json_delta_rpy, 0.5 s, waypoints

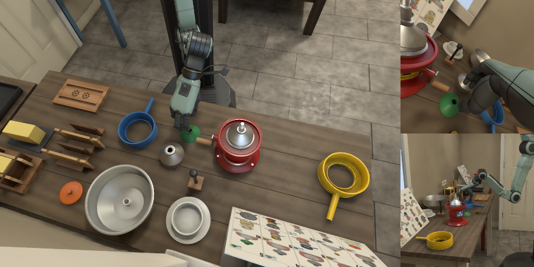R 591 38 120, 4 -7 -100, 91 -41 7, 46, tips 19 23 149, 31 89 150, 8 89 149, -14 49 79. Base. Camera 1028 131 847, -46 -6 -88, -2 100 -6

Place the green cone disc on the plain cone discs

{"arm": {"position": {"x": -4.6, "y": -8.2, "z": -81.7}, "rotation": {"roll": -0.2, "pitch": 0.0, "yaw": -2.2}, "thumb": {"thumb_x": -0.1, "thumb_y": 0.0, "thumb_z": 0.0}, "ring": {"ring_x": 0.0, "ring_y": 0.0, "ring_z": 0.1}}}
